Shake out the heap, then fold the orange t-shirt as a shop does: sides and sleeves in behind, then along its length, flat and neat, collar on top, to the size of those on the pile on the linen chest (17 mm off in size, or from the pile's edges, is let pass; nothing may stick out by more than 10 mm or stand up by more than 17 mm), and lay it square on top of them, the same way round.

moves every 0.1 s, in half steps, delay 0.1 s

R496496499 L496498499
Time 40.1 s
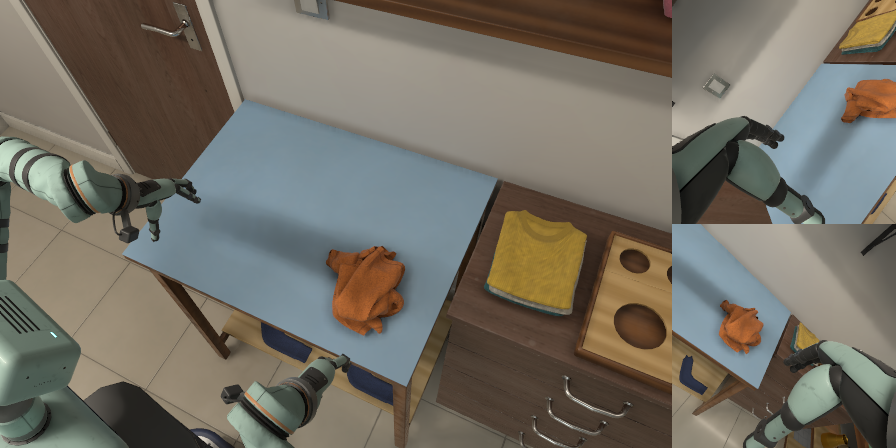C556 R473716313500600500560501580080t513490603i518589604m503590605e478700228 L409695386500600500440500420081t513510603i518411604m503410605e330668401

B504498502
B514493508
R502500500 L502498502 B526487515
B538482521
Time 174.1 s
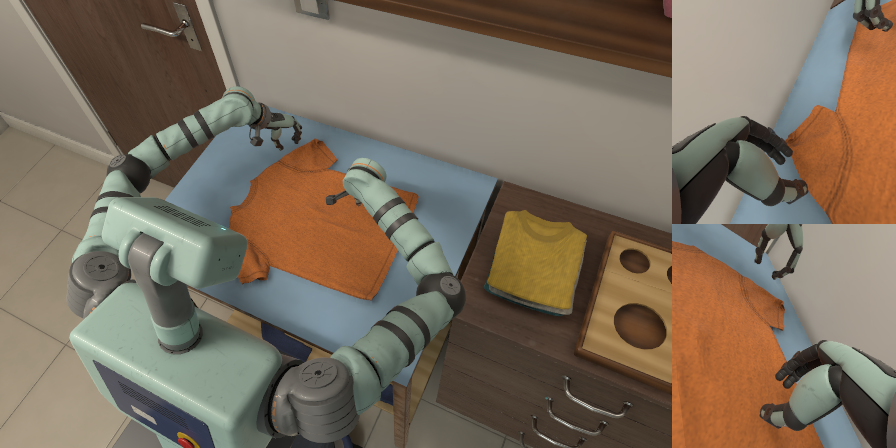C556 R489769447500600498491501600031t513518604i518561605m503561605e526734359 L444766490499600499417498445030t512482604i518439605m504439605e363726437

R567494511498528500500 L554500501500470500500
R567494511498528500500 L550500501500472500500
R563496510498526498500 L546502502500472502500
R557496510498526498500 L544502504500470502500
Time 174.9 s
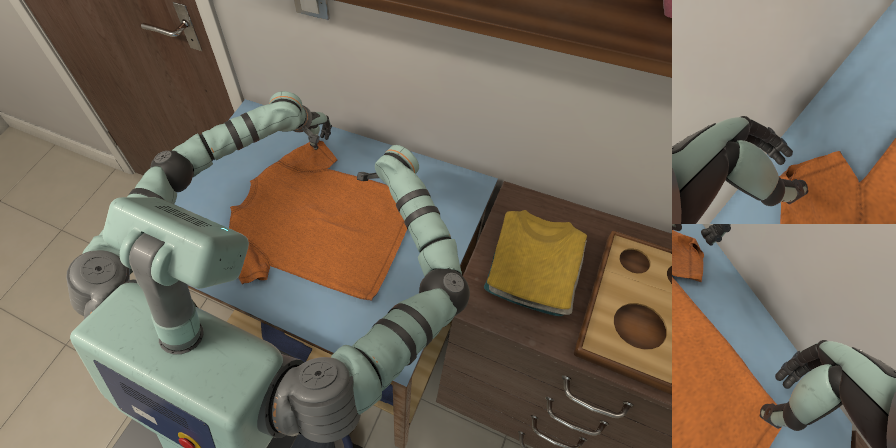C556 R514770453498600497531504595031t513518604i518561605m503561605e527731359 L465769492498600496448496415030t512482604i518439605m504439605e388724435

R512522502500516500500 L510522501502482500500
R508518501500510500500 L506516501502488500500
R502508500 L502508498500494500500
R498500498
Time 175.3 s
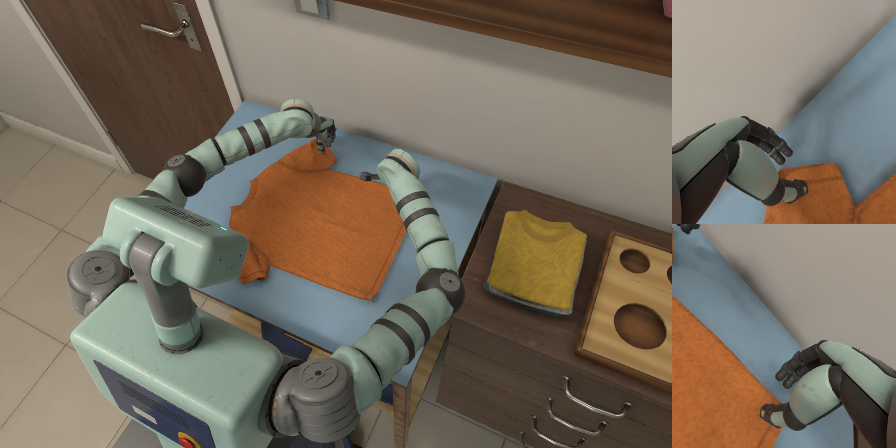C556 R517775453498600496541504591031t513518604i518561605m503561605e525733360 L467774493498600496458496409030t512482604i518439605m504439605e395725433

hold
hold
hold
hold
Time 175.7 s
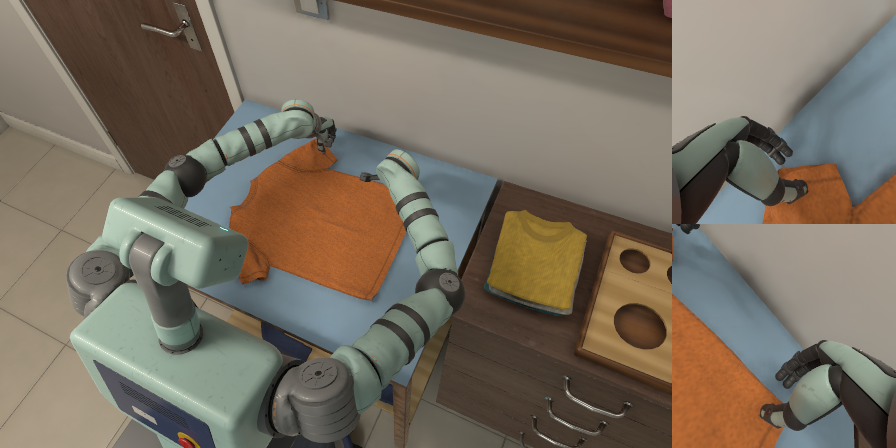C556 R517775453498600497541504591031t513518604i518561605m503561605e525733360 L467774493498600496458496409030t512482604i518439605m504439605e395725433

hold
L497496496
hold
hold
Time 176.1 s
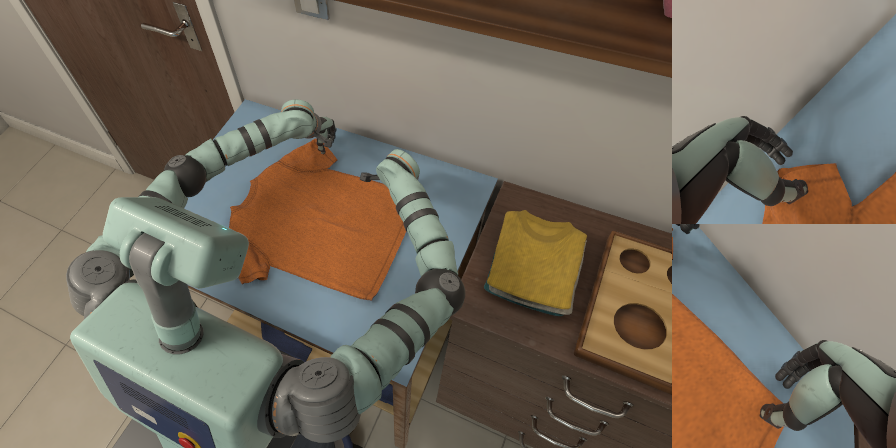C556 R517775453498600497541504591031t513518604i518561605m503561605e525733360 L467774493498600496458496409030t512482604i518439605m504439605e395725433

R498496498
hold
R498498498 L498498498
R498502498500502500500 L496502497
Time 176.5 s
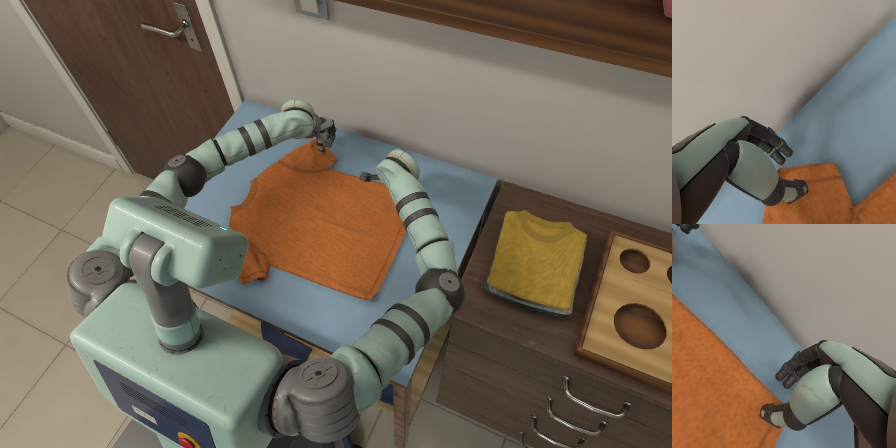C556 R517775453498600497541504591031t513518604i518561605m503561605e525733360 L467774493498600496458496409030t512482604i518439605m504439605e395725433

R498506498 L497508496
R498508498 L499510496500500498500
R498510498 L499512496
R498512498502500498500 L497512496
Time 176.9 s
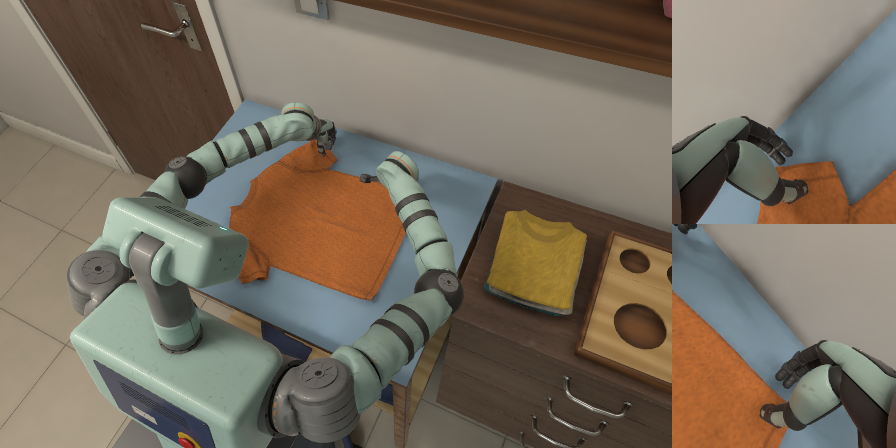C556 R517777453498600496542504591031t513518604i518561605m503561605e525734360 L467777493499600496458496409030t512482604i518439605m504439605e395726432

R498510498 L496510497
R496508497 L496508497
R496504497 L496504497
R498500498
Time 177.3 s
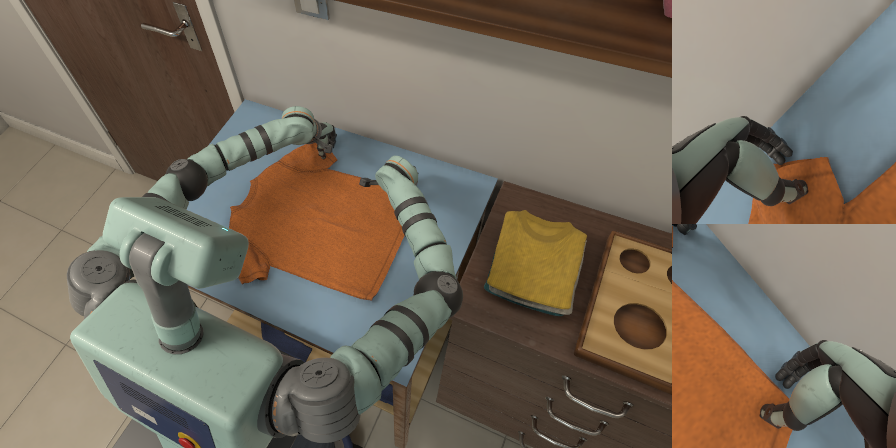C556 R517780454499600497542503591031t513518604i518561605m503561605e524735360 L467780493499600496458496409030t512482604i518439605m504440605e395728432

L499500496m500499501
hold
hold
R498498498t500505500i500496500m500495500 L497500496t500495500i500505500m500504500
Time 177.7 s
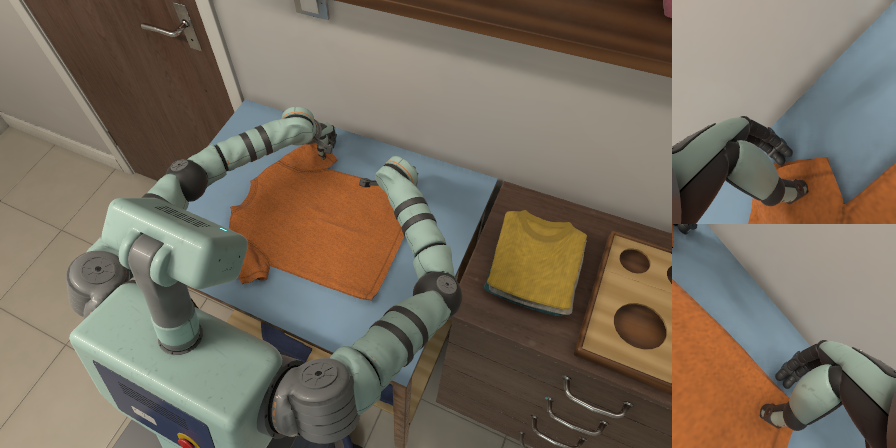C556 R517780453499600497542503591030t513518604i518561605m503561605e524735360 L467780493499600497458497409030t513482604i517439605m504440605e395728432

R497498496 L495500493
R497498492t500505500i500496500m500495500 L495500491t500495500i500505500m500504500
R497498492500502500500t500504500i500496500m500495500 L495500491t500495500i500505500m500504501
R497498494t500504500i500496500m500495500 L495500491i500505500m500504501
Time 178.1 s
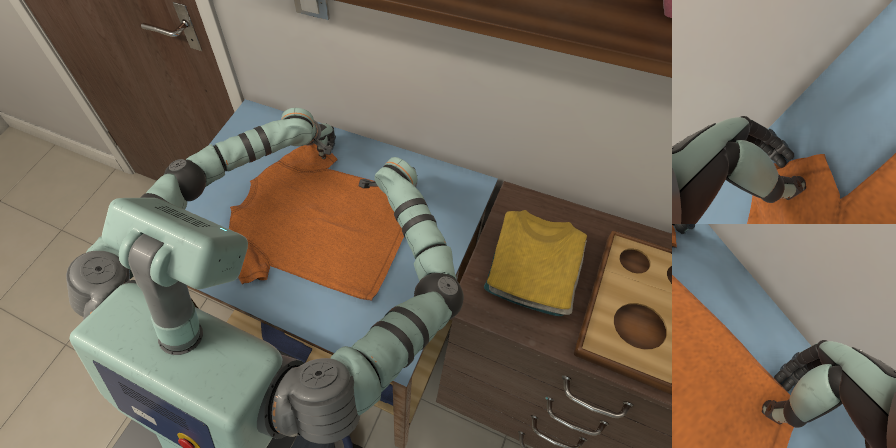C556 R516780452499600497542503591020t513523604i518556605m503555605e525736359 L467780492499600497458497409020t513477605i517445605m504444605e394728432

R497498492i500496500m500495500 L495500489t500496500i500506500m500504500
R495500491t500503500i500495500m500495500 L495502489t500495500i500506500m500505500
R497500492t500503500i500495500m500495500 L495500491500500500500t500496500i500506500m500505500
R497500492t500503501i500495500m500495500 L493500491t500496500i500506500m500504500
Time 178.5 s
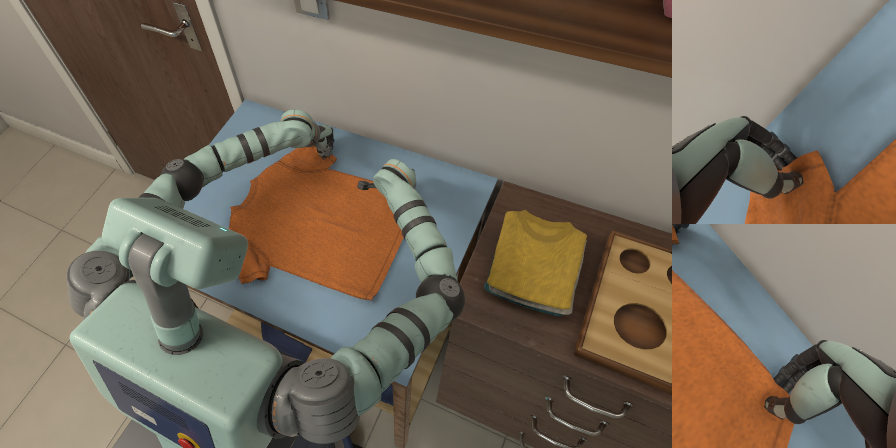C556 R516780451499600497542503591009t513528604i518551605m503549606e526736358 L466780490499600497458497409007t512471604i518452606m504451605e392729433

R497500494i500495500m500494500 L495502491t500496500i500506500m500505500
R497502494t500503501i500495500m500494500 L497502494t500496500i500506499m500504500
Rt500504500i500494500m500494500 Lt500496500i500507498m500504500
Rt500505500i500494499m500493499 Lt500496500m500505500
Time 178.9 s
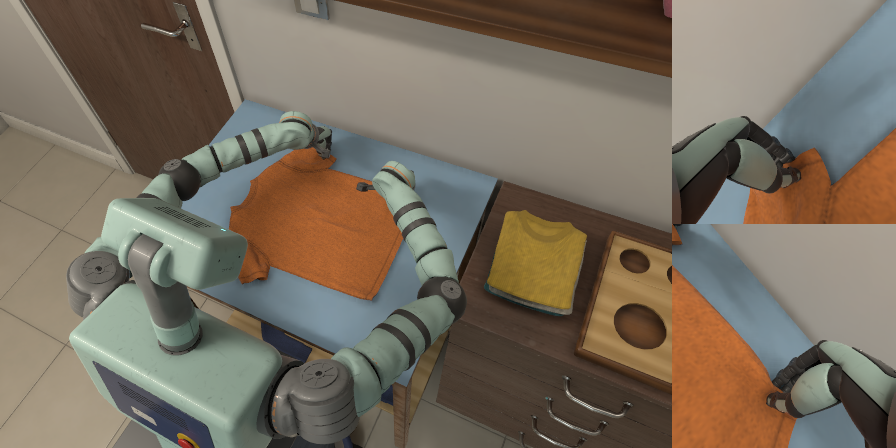C556 R515780450499600497542503591001t513531605i518547606m503544606e526736358 L466780490499600497458497409000t513468605i518456606m504455605e391729433

Rt500506500i500492498 Lt500499500i500503499m500505500
R500502498t501508498m501495498 Lt500500499m500505500
Rt503523490i498483493m501490494 Lt501492497i499507497m500502498
Rt505536480i496475487m502485491 L499502496t502477491i498516493m501506496
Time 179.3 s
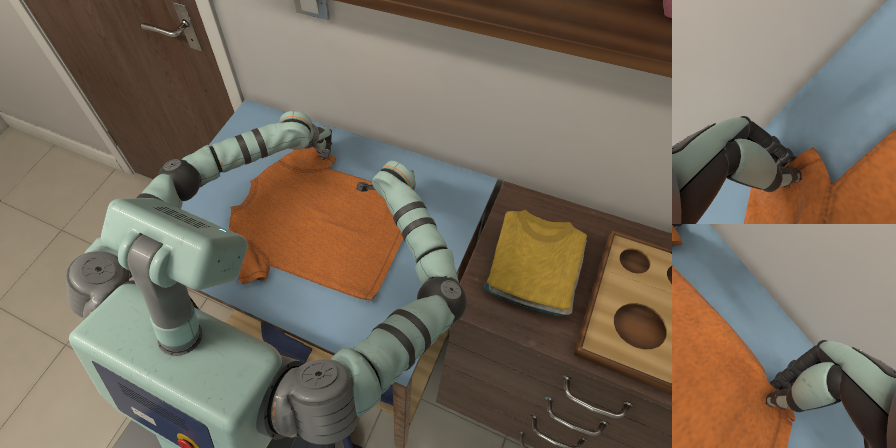C556 R515779450499600497542503591000t513532606i518544606m503542607e526736358 L466780490499600497458497409000t513468605i518456606m503459605e391729433

Rt505539476i496473484m502484490 Lt505466482i497523488m501510494
Rm503486492 L498502498t505463478i497526485m501512493
Ri496474485 Li497527485
Rt506538477m502486491
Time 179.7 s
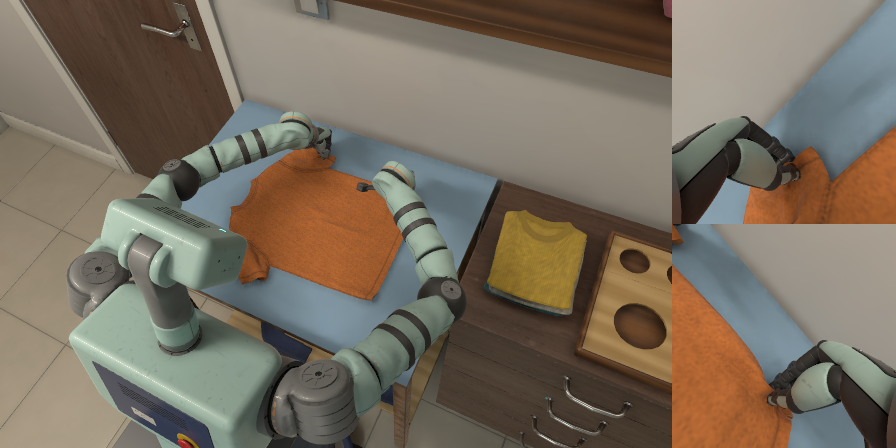C556 R515780450499600497542503591000t512533605i518542606m503540606e526736358 L465780489499600497458497409000t513466605i518456606m503460604e391729433

hold
Lt505464478
R498500498 L498498498
R498496498502498500500 L499492496502500498500
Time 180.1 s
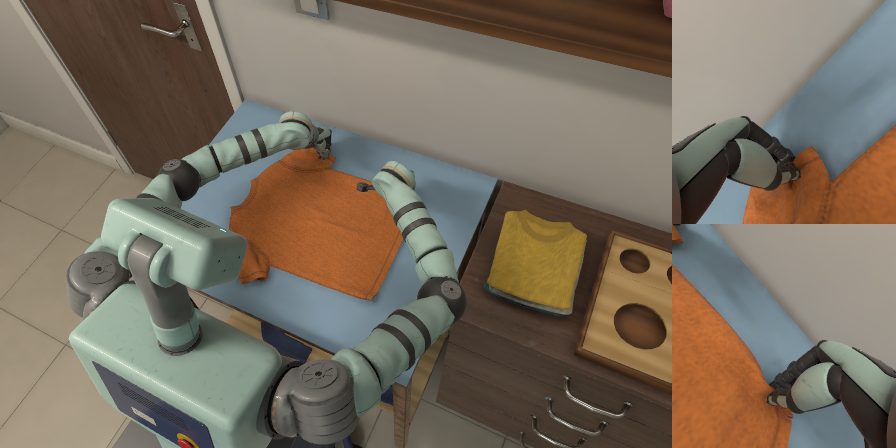C556 R515780450499600497542503591000t512533605i518542606m503540606e526736358 L465780489499600497458496409000t513466604i518456606m503461604e391729433

R498492498504498499500 L499482496504500499500
R499486496504500497500 L495472493506500497500
R497482494506500497500 L494466487508498497500
R495482491508500497500 L492464483508498497500
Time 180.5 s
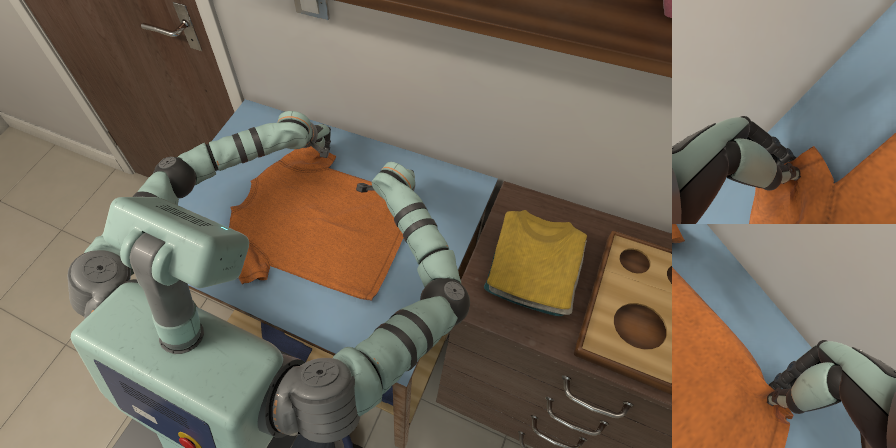C556 R515778450500600500542500591000t512533605i518542606m503540606e527736357 L465776489500600500459501409000t513466604i518456606m503461604e388728434

R495482489508500497500 L492464481508500497500
R495482489506500497500 L489468478506502497500
R496484487506500497500 L487470476506500497500
R494486487506500497500 L487472474506500497500
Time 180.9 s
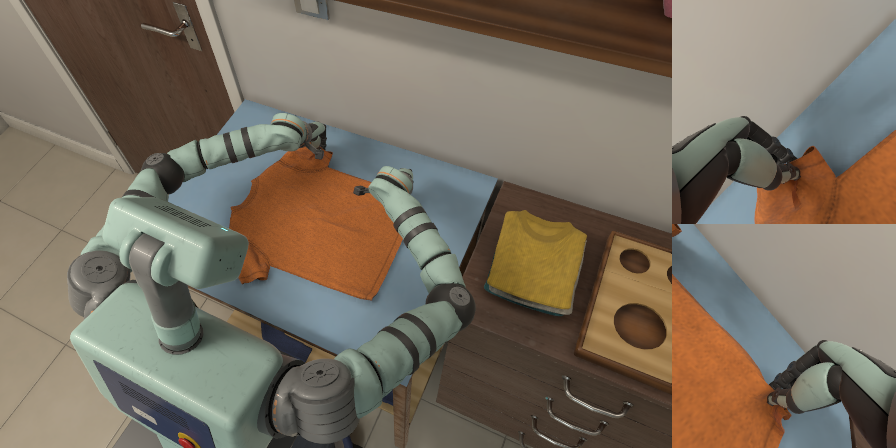C556 R515775448503600506542494591000t512533605i518542606m503540606e529736354 L463769485503600507459507409000t513466604i518456606m503461604e382726436

R494486487506500497500 L488474472506500497500
R494488487506500497500 L486476470506500497500
R492488485506500497500 L486480468506500497500
R492488485506500497500 L486482468504500497500
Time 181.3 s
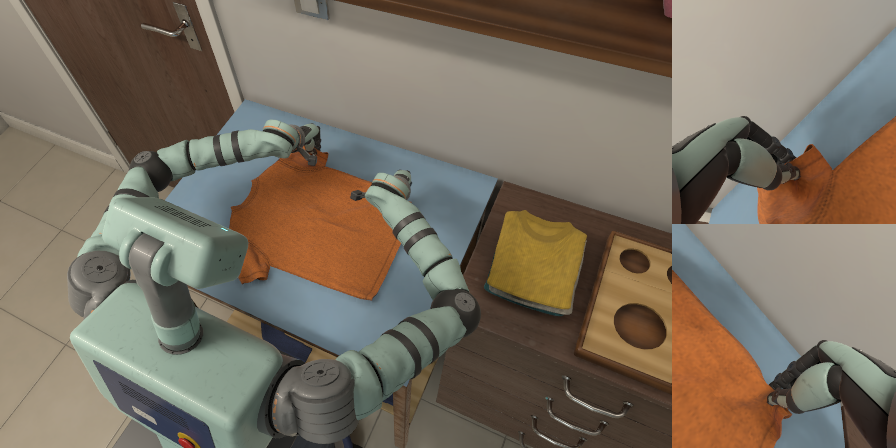C556 R513772446506599512541487590000t512533605i518542606m503540606e532737351 L460764478506599513459514410000t513466604i518456606m503461604e374725437

R494490485506500497500 L484484468504500497500
R494492485506500497500 L486486468506500499500
R494494487506500499500 L488488472506500499500
R495494489504500499500 L489492476e490494501
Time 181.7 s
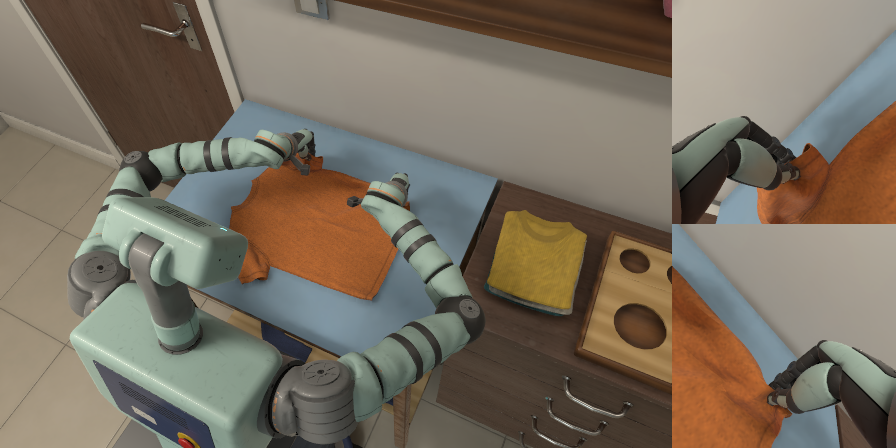C556 R512771443508598517541482589000t512533605i518542606m503540606e533738348 L458761472508598518460519411000t513466604i518456606m503461604e369724437

R497496492 L492494485i496528484
L497496492500500500500
L499498496
hold
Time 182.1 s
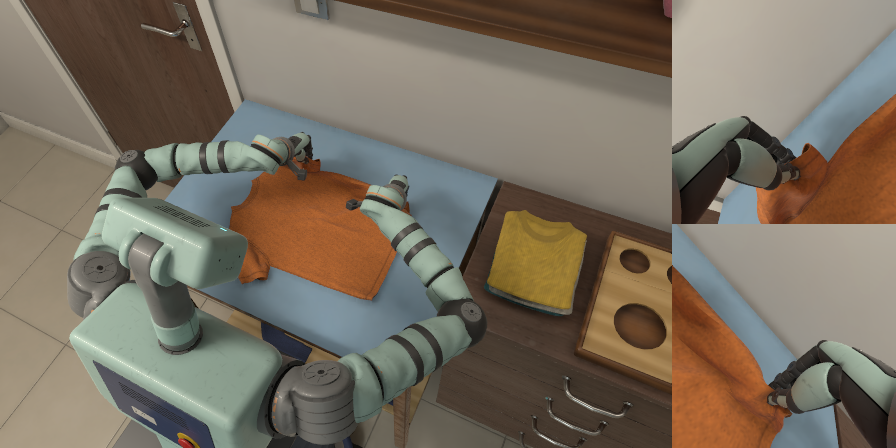C556 R512771442508598517541481589000t512533605i518542606m503540606e534738347 L457760470508598518460520411000t513466604i518456606m503461604e368723437

hold
R498496498
R496496497502500498500 L499496496
R497494496 L495494489502500498500
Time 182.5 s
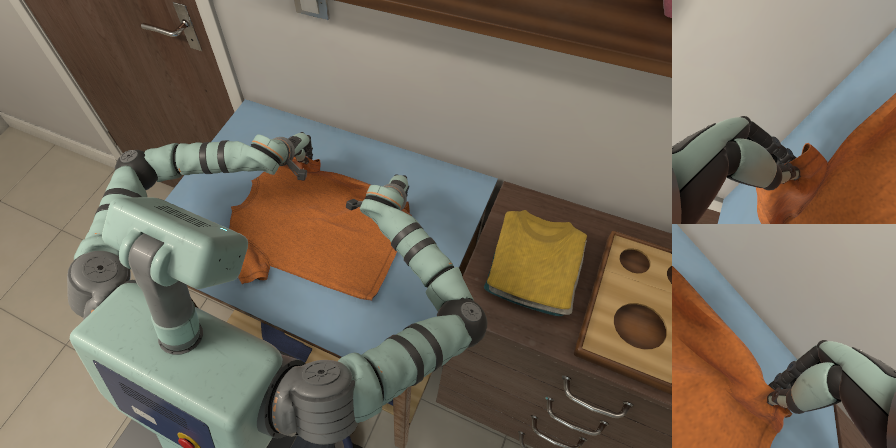C556 R512771442508598517541481589000t512533605i518542606m503540606e534738347 L457760470508598518460519411000t513466604i518456606m503461604e368723437

R495494491504500499500 L492492483504500499500
R494492487504500499500 L489492478504500499500
R494492485504500499500 L488494472504500497500
R494494485506500497500 L484494468506502497500
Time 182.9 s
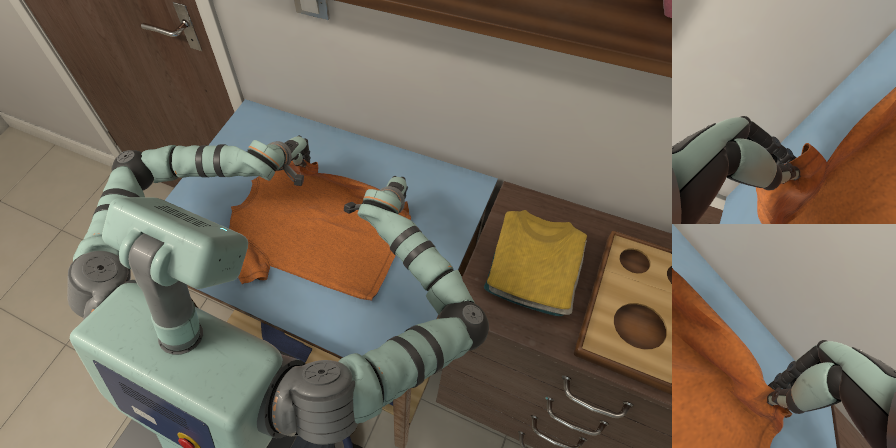C556 R511770441509598520540478589000t512533605i518542606m503540606e534739346 L455760467509597520460523411000t513466604i518456606m503461604e366724437

R492496485508500497500 L484496466506502497500
R492498483506500497500 L484500466506500497500
R492500483506500497500 L485502464506500499500
R492500485506500497500 L483506463506500499500
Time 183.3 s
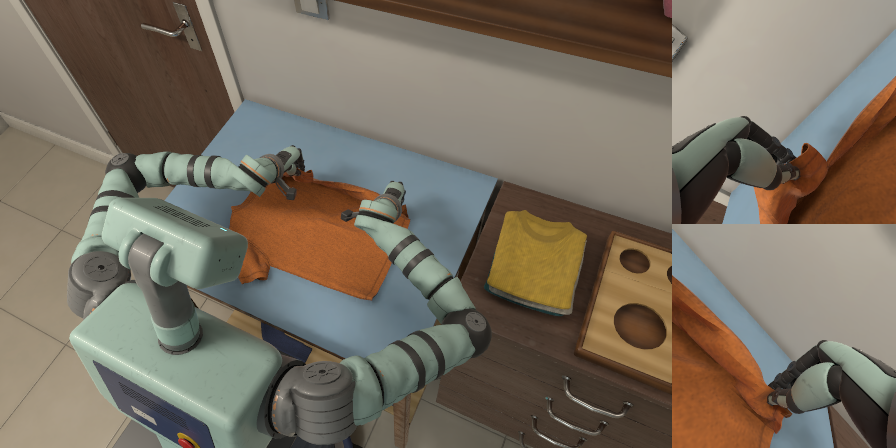C556 R510770438512596525540472587000t512533605i518542606m503540606e535740343 L452760459512596525460528413000t513466604i518456606m503461604e362725437

R494500485506500497500 L484508466506500497500
R492504483506500497500 L484510466506500497500
R492504485506500497500 L484514468506500497500e492512497
R494504485508500497500 L486516468506500497500
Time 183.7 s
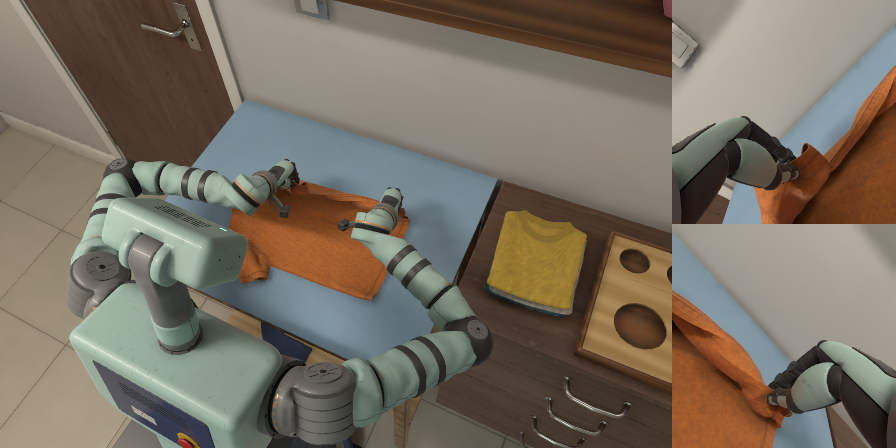C556 R508771435514594530539467586000t512533605i518542606m503540606e536743340 L448762452514594530460533414000t513466604i518456606m503461604e360728436

R494506487509500495500e503508490 L486520470506500497500
R494508487509500495500 L488522472508500497500
R495510489508500497500 L489526474508500497500
R497512490506500497500 L491528479508500497500
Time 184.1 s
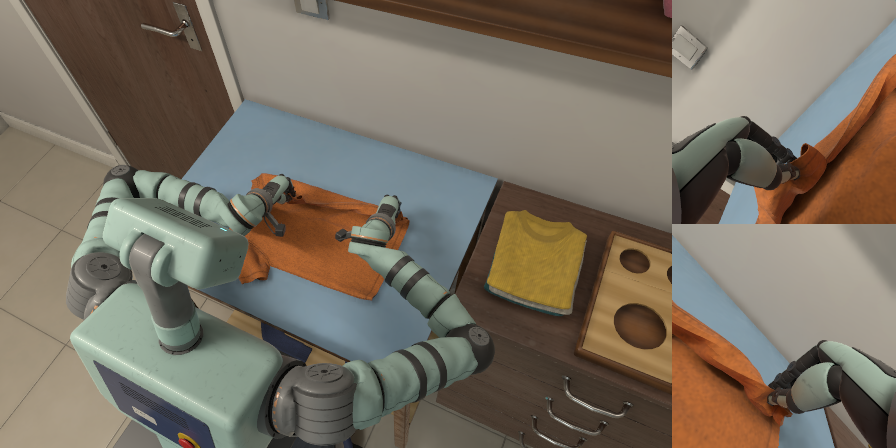C556 R507773432517592536538460584000t512533605i518542606m503540606e537745337 L446767446517592536461539417000t513466604i518456606m503461604e358733435

R495512491507500495500 L492528483508500497500
R495510493508500497500 L494528487506500497500
R497508496508500497500 L495524491506500497500e499514494
R499508496 L497518494
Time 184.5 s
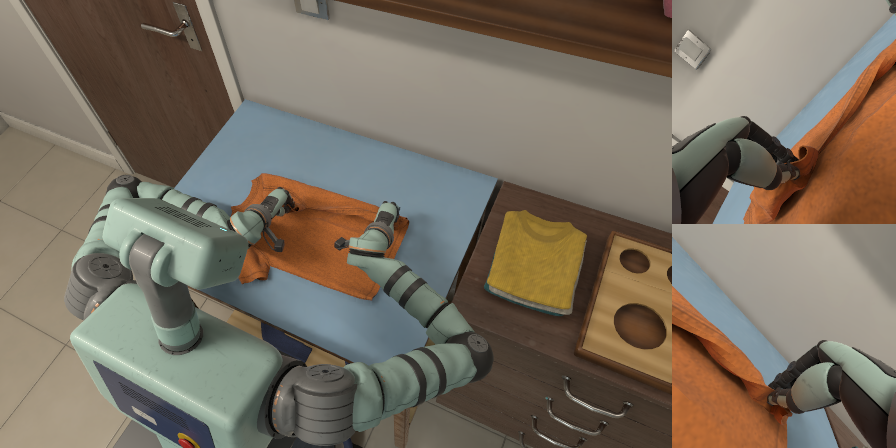C556 R507776431519589542537454581000t512533605i518542606m503540606e536749334 L444775443519589541463546419000t513465604i518456606m503461604e357740432

R498504498502500498500 L499512496502500498500
L498506498502500498500
hold
L500496498
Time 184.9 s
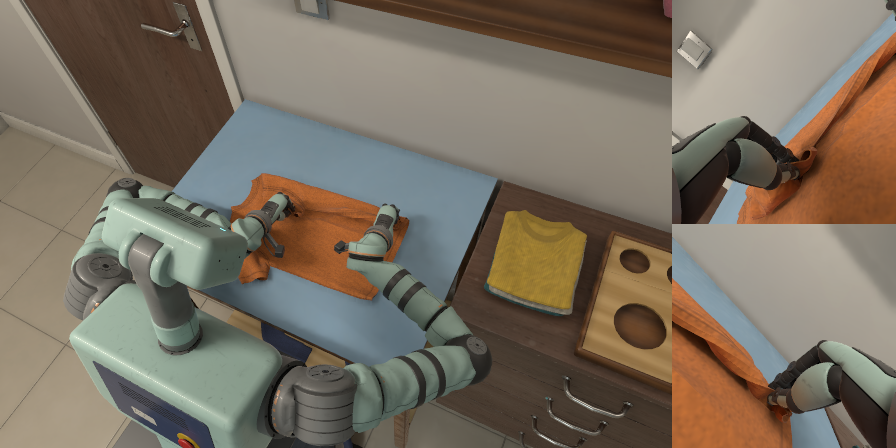C556 R506777431520588543536453580000t512533605i518542606m503540606e536750334 L444777443520588543463547420000t513465604i518456606m503461604e357741432

hold
hold
hold
L500496500
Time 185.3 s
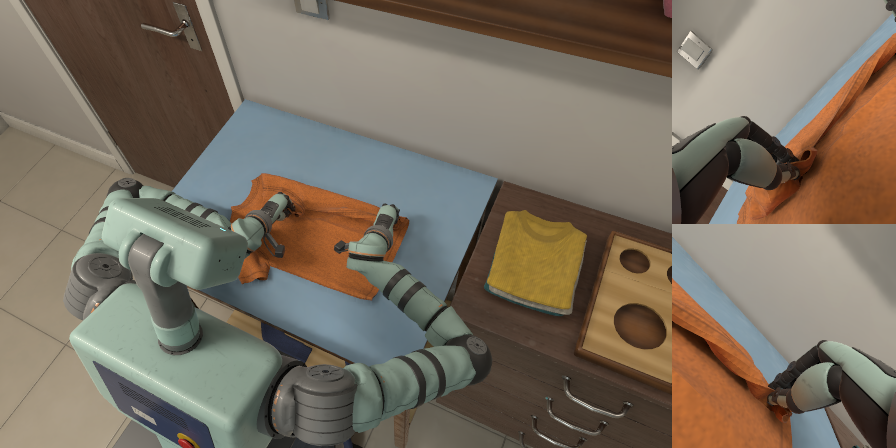C556 R506777431520588543536453580000t512533605i518542606m503540606e536750334 L444777443520588543463547420000t513465604i518456606m503461604e357741432

hold
hold
hold
Rt505531483i497481490m501491494 Lt504471484i497522488m501505496
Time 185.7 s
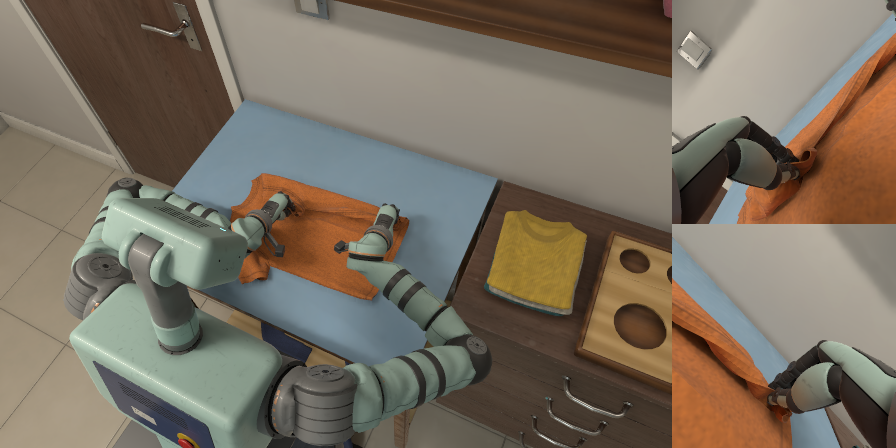C556 R506777431520588543536453580000t512533605i518542606m503540606e536750334 L444776443520588543463547420000t513465604i518456606m503461604e357741432

Rt502512494i499496497m501503498 Lt502490495i499506496m500494500
Rt500494499i499511500m500513500 Lt500508500i499490500m500487501
Rt500490500i499515501m498513500 Lt500513500i499490499m500486501
Rt501488500i499513499m499513500 Lt500515501i499490499m500486501
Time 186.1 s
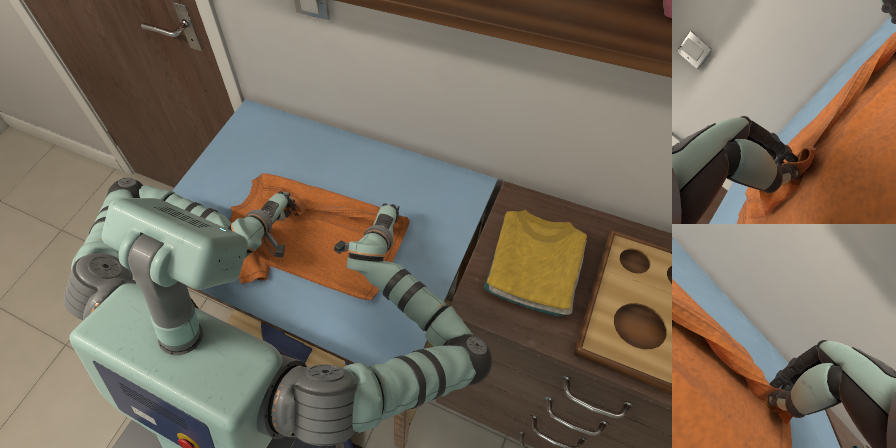C556 R506777431520588543536453580008t512530604i518551606m504551605e536750334 L444776443520588543463547420007t513470604i518449606m504451604e357741432

Rt500492500i500506499m500506499 Lt500508501i500495500m500493501
Rt500497500i500501499m500501500 Lt500502500i500499500m500498501
Ri500499500
Rt500501500 Lt500499500
